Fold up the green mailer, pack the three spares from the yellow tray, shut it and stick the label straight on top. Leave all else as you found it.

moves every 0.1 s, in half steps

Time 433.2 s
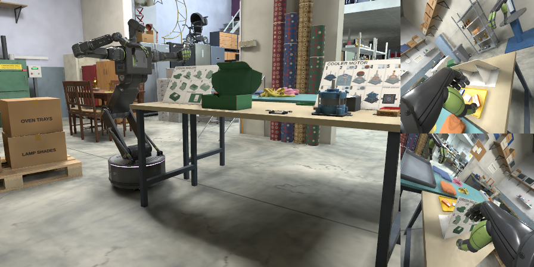C510 R393465833533594506592466517063t515508624i521585625m504585625r488586622l473587609e283451826 L469466923500594466499534594050t515486624i521421626m504421625r487421622l473418609e454450999

B518542463
B516538466
B514534470
B512529474
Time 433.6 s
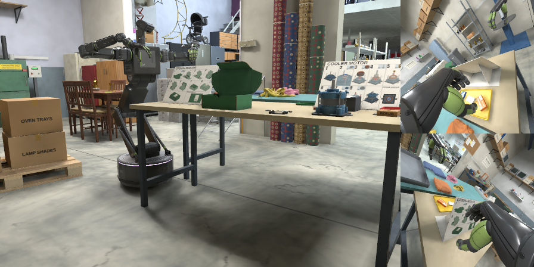C510 R398465837534594502594466507063t515508624i521585625m504585625r488586622l473587609e288450842 L483466919497594466509534594050t515486624i521421626m504421625r487421622l473418609e479450999

B510524478
B508519483
B505514488
B503509492
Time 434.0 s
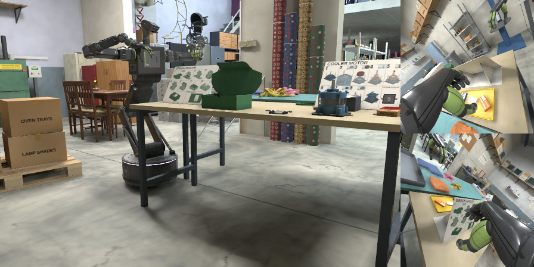C510 R401465839534594501594466502063t515508624i521585625m504585625r488586622l473587609e291450850 L490466916495594466514534593050t515486624i521421626m504421625r487421622l473418609e492450999

hold
hold
hold
hold
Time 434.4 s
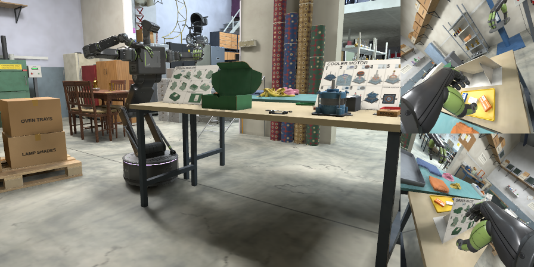C510 R401465840534594500594466502063t515508624i521585625m504585625r488586622l473587609e291451851 L490465916495594466514534593050t515486624i521421626m504421625r487421622l473418609e494450999

hold
L502500502
hold
hold
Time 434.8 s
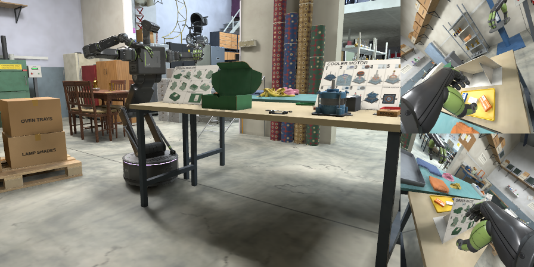C510 R401465840534594500594466502063t515508624i521585625m504585625r488586622l473587609e291451851 L491466916495594466514534593050t515486624i521421626m504421625r487421622l473418609e494450999

hold
R539514533494500504500t500499500i500501500m500501500r500501500l500501500
R577530568489502509500
R595536583485502509500
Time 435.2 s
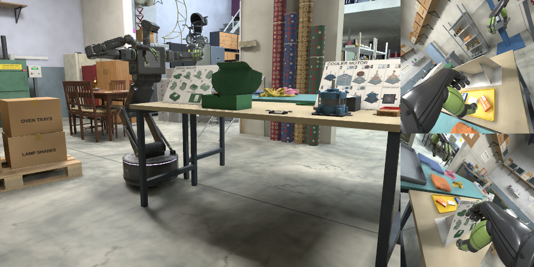C510 R411470849530595495595470503064t515507624i521586625m504586625r488587622l473589609e299451845 L490466916495594466514534593050t515486624i521421626m504421625r487421622l473418609e494450999

R595536581485502509500
R593536581485502509500e639500435
R588534579485502509500e656498448
R588534579487502509500e668496465
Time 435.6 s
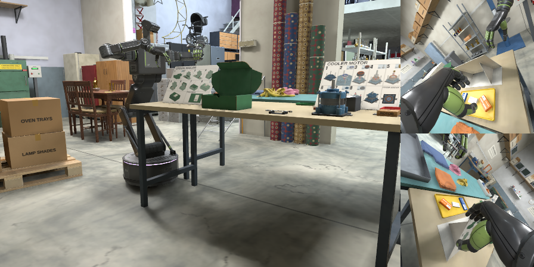C510 R431478866523596484597478505064t515507624i521586625m504586625r488587622l473588609e329452832 L491466916495594466514534593050t515486624i521421626m504421625r487421622l473418609e494450999

R591536581487502509500
R590534579485502507500
R588536579485502507500
R588538571485502509500
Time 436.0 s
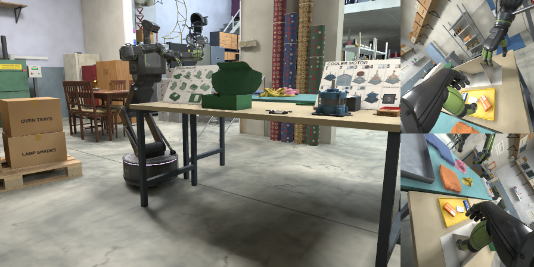C510 R451486883516595474599485505064t515507624i521586625m504586625r488587622l473588609e367452833 L491466916495594466514534593050t515486624i521421626m504421625r487421622l473418609e494450999

R587540559487502509500e632500552
R588550527488502507500e594508547
R590560493490502505500
R590566471492500505500
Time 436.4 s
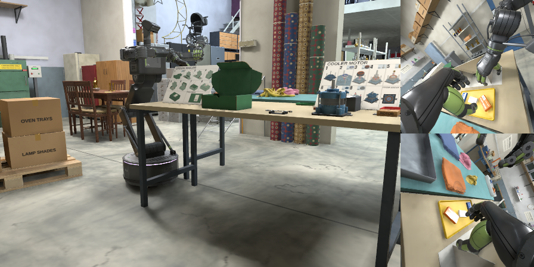C510 R471498886510593465599491504064t515507624i521586625m504586625r488587622l473588609e390454843 L491466916495594466514534593050t515486624i521421626m504421625r487421622l473418609e494450999

R591568461492500505500
R591572457492500503500
R591572459490500503500e548530544
R593568459490500503500e548546554
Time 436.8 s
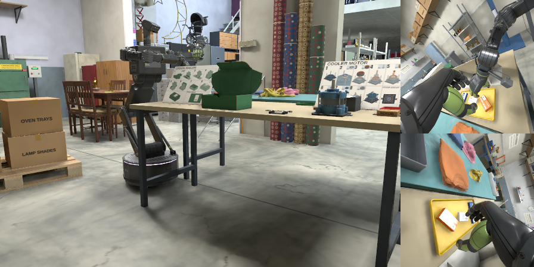C510 R492513878506591459600495505064t515507624i521586625m504586625r488587622l473588609e400461852 L491466916495594466514534593050t515486624i521421626m504421625r487421622l473418609e494450999

R585562459492500503500e549552560
R548542472
R513514487
R498500494500500498500
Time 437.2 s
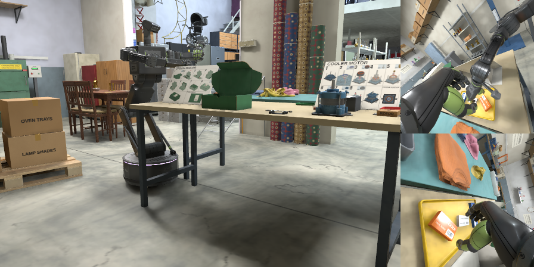C510 R501521874505590456600497504064t515507624i521586625m504586625r488587622l473588609e406468860 L491466916495594466514534593050t515486624i521421626m504421625r487421622l473418609e494450999

hold
hold
hold
hold
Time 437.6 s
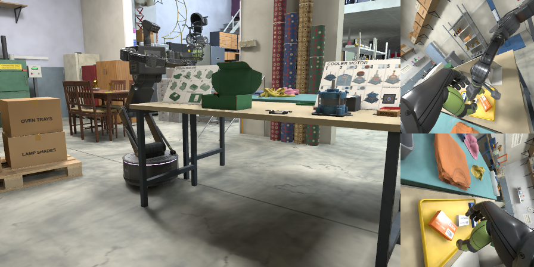C510 R501521874505590456600497504064t515507624i521586625m504586625r488587622l473588609e406468860 L491466916495594466514534593050t515486624i521421626m504421625r487421622l473418609e494450999

R500528500t500498500i500502500m500502500r500502500l500502500
R502556502500502500500e504542522
R502564502m500502500e502554526
R502556502
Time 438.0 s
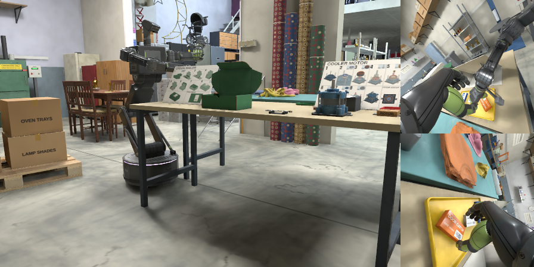C510 R502532874504590457600497503068t515506624i521588625m504588625r488588622l473589609e406475863 L491466916495594466514534593050t515486624i521421626m504421625r487421622l473418609e494450999

R500546502
R498536502
R496530500
R496526500
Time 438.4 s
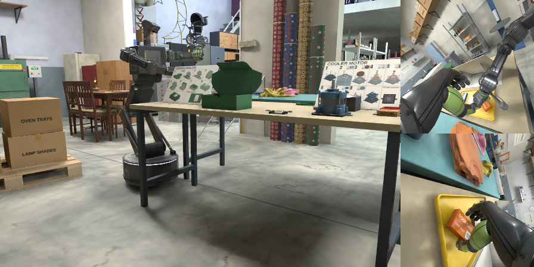C510 R502540874504590456600497503068t515506624i521588625m504588625r488588622l473589609e406480866 L491466916495594466514534593050t515486624i521421626m504421625r487421622l473418609e494450999

R498514500
R498504500
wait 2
Rt500507500i500494500m500495500r500496500l499497500
Rl499497500
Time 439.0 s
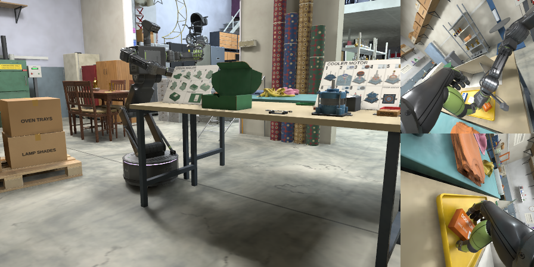C510 R503542874504590456600497504067t515506624i521587625m504587625r488588622l473587610e406481867 L491466916495594466514534593050t515486624i521421626m504421625r487421622l473418609e494450999

Ri500494500m500495500r500496500l499499499
Rt500505500i500494500m500495500r500495500
Rt500505500m500495500r500495500l499503498
Ri500495500m500495500r500495500l499506498
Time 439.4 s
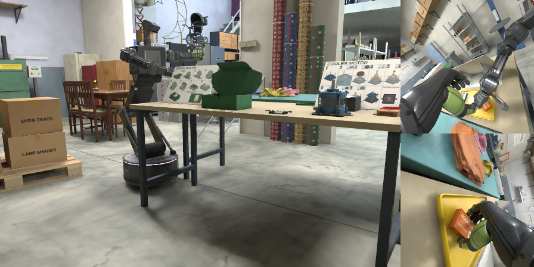C510 R503542874505590456600497504054t515513624i521582625m504580625r488581622l473583611e406481867 L491466916495594466514534593050t515486624i521421626m504421625r487421622l473418609e494450999

Rt500499500i500495500m500495500r500495500l499508498
Rm500499500r500495500
Ri500495500r500495500
Rr500494500
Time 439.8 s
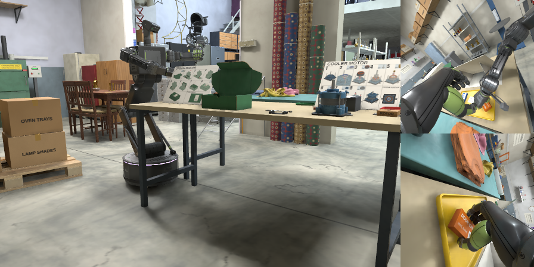C510 R503542874505590456600497504053t515512624i521580625m504578626r488575622l472590609e406481867 L491466916495594466514534593050t515486624i521421626m504421625r487421622l473418609e494450999

Ri500495500r500494500
Rt500501500i501500500r500497500
Rt501508500i500498500m500498500r500500499
Rt501515499i500495499m500496499
Rt501518498i500491499m500494499l500499500
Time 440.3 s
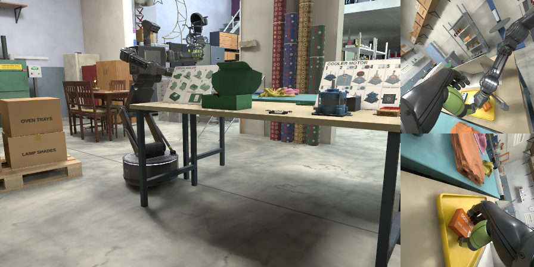C510 R503542874505590456600497504048t515515624i521578625m504578625r488573621l472590609e406481867 L491466916495594466514534593050t515486624i521421626m504421625r487421622l473418609e494450999

Rr500499500
Rt501517498i500489499m500493499r500497500l500499500
Rl500498501
Rr500496499
Rt501517497m501493498l500499500
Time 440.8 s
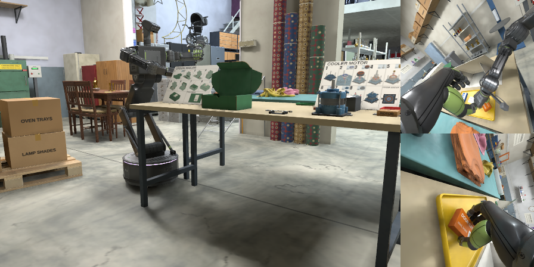C510 R503541874505590456600497504047t515515625i521577625m503577626r487573622l472588610e406481867 L491466916495594466514534593050t515486624i521421626m504421625r487421622l473418609e494450999

Rl500501500
R496484500
R496458500
R496424502
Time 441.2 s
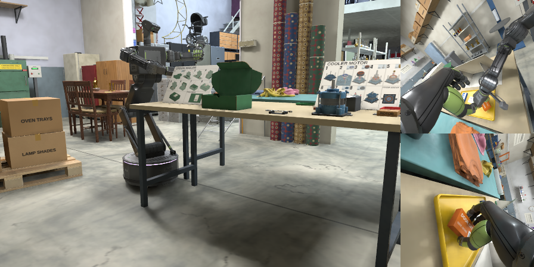C510 R502538874504590456600497504047t516515624i521577625m504577625r487572621l473588610e406480865 L491466916495594466514534593050t515486624i521421626m504421625r487421622l473418609e494450999

R492398505e500450476
R471394510502500498500e489448463
R442404523506500498500e472462452
R418416530508498497500t499517497m500494499r500498500e460472447
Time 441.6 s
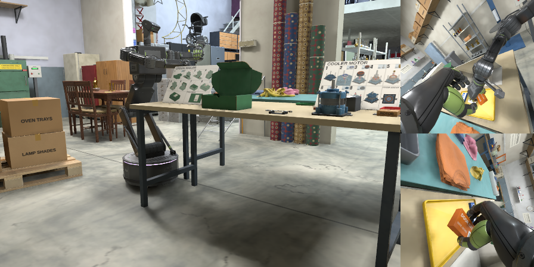C510 R498519876506590457600495504047t516515624i521577625m504577625r487572621l472588610e403470857 L491466916495594466514534593050t515486624i521421626m504421625r487421622l473418609e494450999

R404422535508498495500e454478449
R400426536508500495500e454480455
R399428538508500495500e461474463
R400428536510498495500
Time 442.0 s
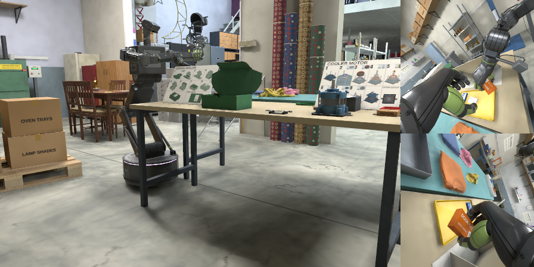C510 R478503883510592463599491504047t515515624i521577625m504577626r487572622l472588610e392465846 L491466916495594466514534593050t515486624i521421626m504421625r487421622l473418609e494450999

R400430530510498497500
R400436506510498495500
R401446470512498493500
R403456441515498493500
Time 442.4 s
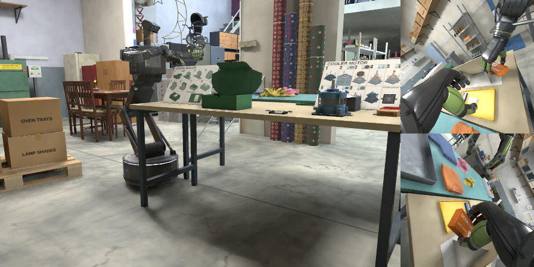C510 R455487885516594471599485505047t515515624i521577625m504577626r487572622l472588610e378462837 L491466916494594466514534593050t515486624i521421626m504421625r487421622l473418609e494450999

R402460425515498493500
R404462421515498493500e335494467
R404462421515498491500
R404460421515500491500
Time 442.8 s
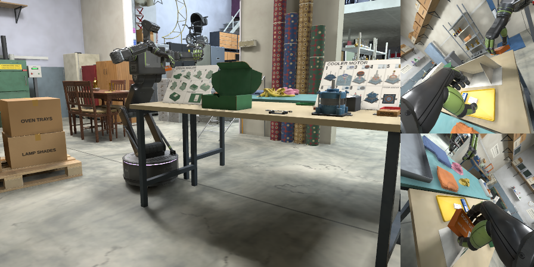C510 R435479869523596482597478505047t515515624i521577625m504577626r487572622l472588610e343461830 L491466916495594466514534593050t515486624i521421626m504421625r487421622l473418609e494450999

R404460421515500491500
R405462419515498491500
R405462417515498491500
R405460419515498489500
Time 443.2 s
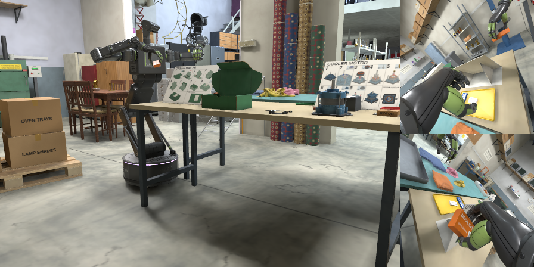C510 R417472854528596491596472504047t515515624i521577625m504577626r487572622l473588610e307457840 L491466916495594466514534593050t515486624i521421626m504421625r487421622l473418609e494450999

R405460419515498489500
R427468439512500493500
R466484473
R494496494
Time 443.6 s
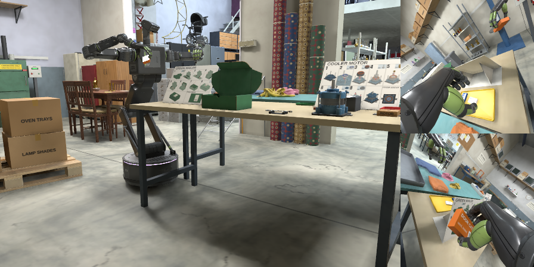C510 R399465840535594500594465501047t515515624i521576625m504577626r487572622l472588610e291451852 L490465916495594466514534593050t515486624i521421626m504421625r487421622l473418609e494450999

R502500500500498500500
Rt499518497i500491498r501498500
hold
hold
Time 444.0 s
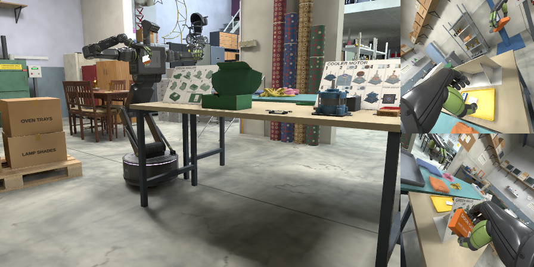C510 R400465839535594501594465502047t514515624i521576625m504577626r488573622l473588610e291451852 L490466916495594466514534593050t515486624i521421626m504421625r487421622l473418609e494450999

B504498500
R500498502 B514494499
B528488498
B540482497
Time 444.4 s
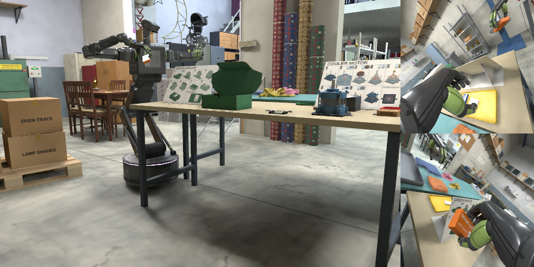C510 R401464835535594500594465502047t514515624i521576625m504577626r488573622l473588610e292451846 L492465911495594465515535592050t515486624i521421626m504421625r487421622l473418609e496450999

B548479497
B549479497
B544481497
B533486498
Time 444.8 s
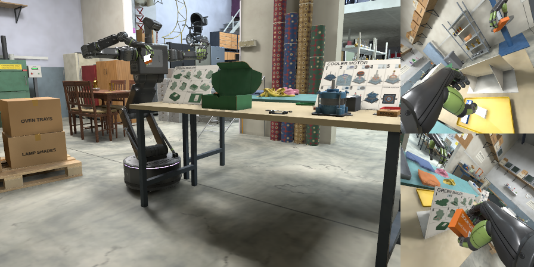C510 R407466810534594501594466501047t514515624i521576625m504577626r488573622l473588610e298451825 L499466885494594467516534593050t515486624i521421626m504421625r487421622l473418609e503450997

B519492499
hold
hold
hold
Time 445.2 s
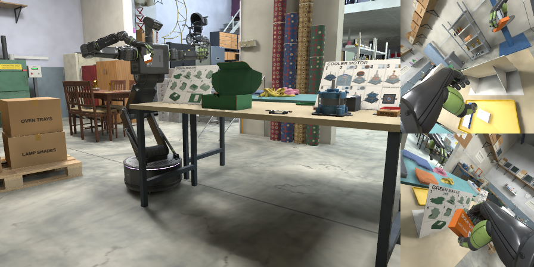C510 R408465807535594500594465501047t514515624i521576625m504577626r488573622l473588610e299451821 L500465882494594466516534593050t515486624i521421626m504421625r487421622l473418609e504450993

hold
Rt501518497r500497499
hold
hold
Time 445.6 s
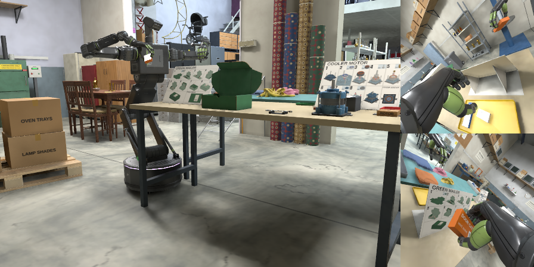C510 R408466807534594500594466501047t515515624i521576625m504577626r488572622l473588610e299451821 L500466881494594466516534593050t515486624i521421626m504421625r487421622l473418609e505450992

hold
hold
hold
L524520470510520497500t500509500i500491500m500491500r501490500l500494500
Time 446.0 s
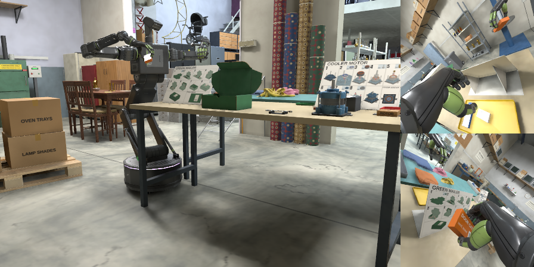C510 R408465807535594500594465501047t515515624i521576625m504577626r488572622l473588610e299451821 L500466882494594466516534593050t515486624i521421626m504421625r487421622l473418609e505450992

L548544440519542492500
L556556425521550492500l501496500
L557556427521550492500
L547560436519546492500i500499500
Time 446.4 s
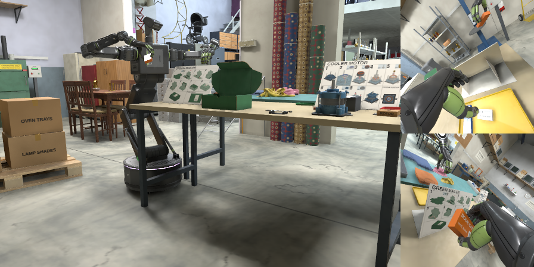C510 R408465807534594500594466500047t515515624i521576625m504577626r488572622l473588610e299451821 L511477868490598484548519585067t515495624i521412626m504412625r488411622l473412609e516451967

L538568447515538493500l500499500e519510386
L531580459512528493500e507516411
L524592472510522493500l499498499e501524434
L520602476508518495500
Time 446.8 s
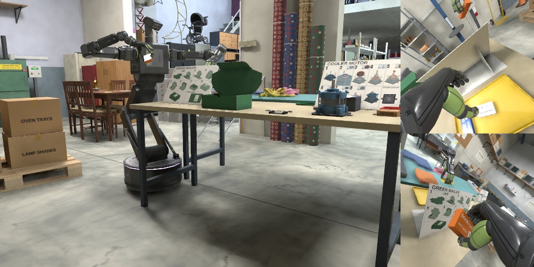C510 R408465807535594500594465501047t515515624i521576625m504577626r488572622l473588610e299451821 L517492859490599496567510574068t515495624i521412626m504412625r488411622l473410609e518455947

L520604476506514498500
L518604477506514496500
L517596481506514496500
L509556489504508498500
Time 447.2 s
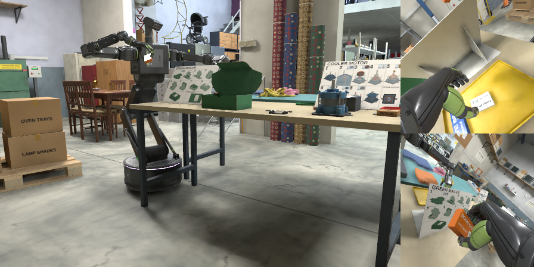C510 R408465807535594500594465500047t515515624i521576625m504577626r488572622l473588610e299451821 L522518854492600503576504565068t515495624i521412626m504412625r488411622l473413610e516464933

L502516498
hold
hold
hold
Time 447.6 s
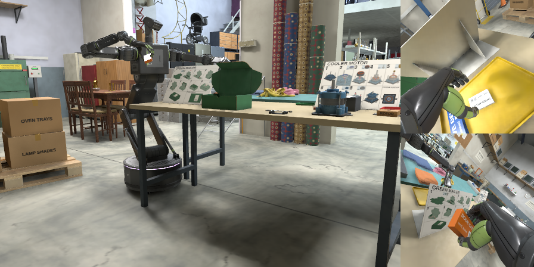C510 R408465807535594500594465501047t515515624i521576625m504577626r488572622l473588610e299451821 L522521854493600503577503564068t515495624i521412626m504412625r488411622l473413610e516465932

hold
L500496502
L500494506
hold
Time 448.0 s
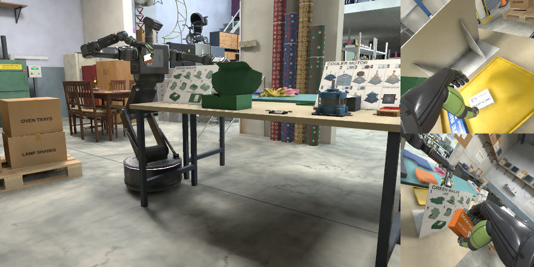C510 R408465806535594500594465500047t515515624i521576625m504577626r488572622l473588610e299451821 L522520854493600503577503564068t515495624i521412626m504412625r488411622l473413610e516465932

hold
hold
L498504502500502500500t500498500m500501500l499498499
L496528502t500495500i500501500r500502500e498506494
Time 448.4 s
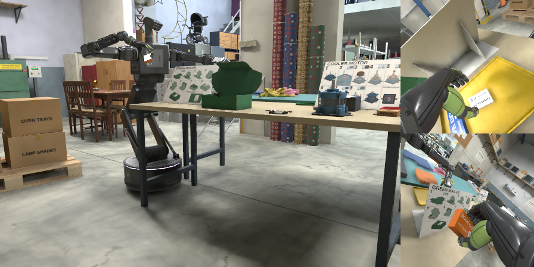C510 R408465807535594500594465501047t515515624i521576625m504577626r488572622l473588610e299451821 L522521854493600503577503563067t515494624i521412626m504412625r488411622l473414610e516465932

L494552502500502500500t500499500l499497499
L494560504500504500500
Rt502518497r500498500 L494558504
L498546502498502498500
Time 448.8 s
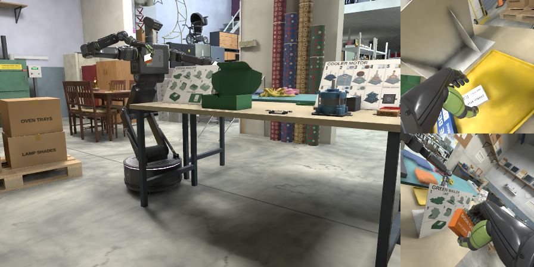C510 R408465807535594500594465501047t515515624i521577625m504577626r488572622l473588610e299451821 L521534855493600504579503562066t515493624i521412626m504413625r488413622l473413610e514470930

L498536502
L500532504
L500528502
L500516500
